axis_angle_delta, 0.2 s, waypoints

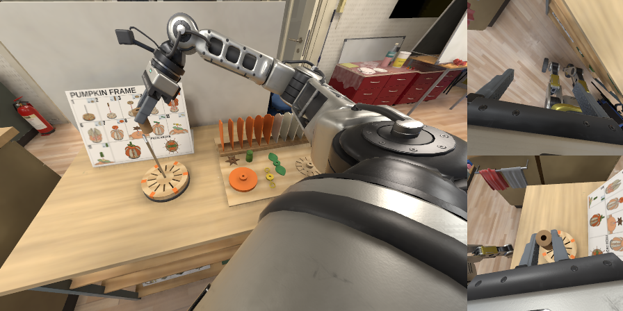R 496 -160 302, 23 66 -71, 94 -33 0, 23. L 280 250 302, 0 0 -100, 0 -100 0, 110. Base. Head -48 45. Camera 94 -60 505, 47 -52 -71, -74 -67 0

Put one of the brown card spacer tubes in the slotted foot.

right position: 0.9 0.4 0.2; gripper: 0.0
left position: 0.0 0.0 0.0
base: 0.0 0.0 0.0
